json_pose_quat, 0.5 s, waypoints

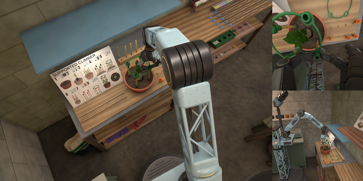R 741 -141 1097, -7 2 -100, -15 -99 -1, 19, tips 0 -24 159, 30 95 176, 0 18 161, -30 98 176. Base. Camera 209 182 2051, 40 -16 -90, -44 -90 -3
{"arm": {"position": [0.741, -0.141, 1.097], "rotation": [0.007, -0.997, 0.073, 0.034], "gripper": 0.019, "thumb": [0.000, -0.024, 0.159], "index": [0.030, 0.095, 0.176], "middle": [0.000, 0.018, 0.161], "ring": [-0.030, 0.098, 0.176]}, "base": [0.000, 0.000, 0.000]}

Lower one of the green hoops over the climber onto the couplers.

{"arm": {"position": [0.741, -0.141, 1.117], "gripper": 0.028, "thumb": [0.000, -0.028, 0.159], "index": [0.030, 0.108, 0.169], "middle": [0.000, 0.024, 0.160], "ring": [-0.030, 0.109, 0.169]}}
